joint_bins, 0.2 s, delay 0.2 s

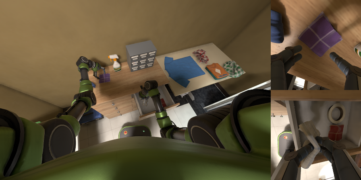R joints -13 -5 111 28 -105 94, 412 -124 214, 7 -21 -98, 28 -94 22, 0, tips 0 -6 146, 12 6 148, -12 5 148. L joints 15 36 58 39 -78 121, 688 302 250, -8 -11 -99, 73 -69 2, 67, tips 0 43 146, 12 -41 147, -12 -42 147. Torso joints 728. Base. Camera 97 -4 1015, 45 -4 -89, -8 -100 0

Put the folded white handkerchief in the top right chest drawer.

141 129 113 145 131 115 0 128 128 128 128 128 128 128 128 128 126 128 124 124 134 121 137 128 128 128 128 128 128 128 128 128 128 128 128 128
